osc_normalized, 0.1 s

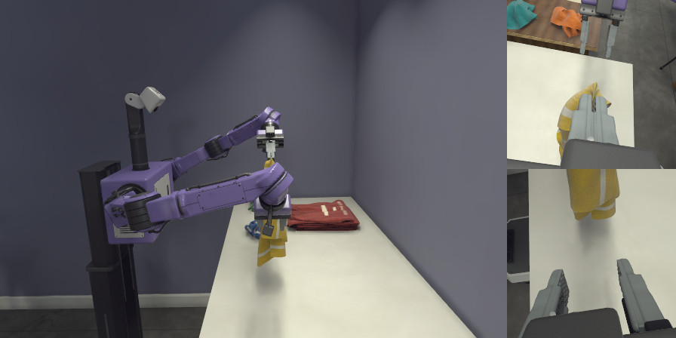R 549 -386 1100, -2 64 -77, 100 3 -1, 50. L 560 -170 1254, -1 -82 -58, -100 1 0, 2. Base. Camera 528 -1280 1456, -2 98 -21, 100 2 -3

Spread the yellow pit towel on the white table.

[-0.004, -0.052, -0.002, -0.050, -0.005, -0.013, -0.07, 0.002, -0.073, -0.042, 0.000, 0.000, 0.000, 0.99, 0.000, 0.000, 0.000]
